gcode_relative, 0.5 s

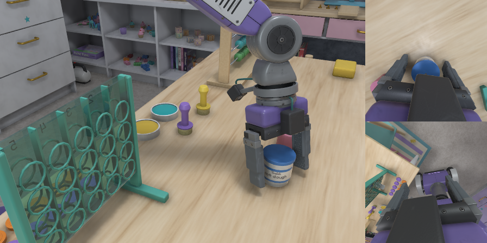R 423 73 260, 0 0 -100, 0 -100 0, 94. L 325 711 26, 26 4 -97, 17 -99 0, 89. Camera 703 414 387, -82 26 -50, 31 95 -1

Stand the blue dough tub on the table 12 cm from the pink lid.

T2 G91 G1 X-4.0 Y-1.3 Z27.5 A0.0 B0.0 C0.0 S93.7
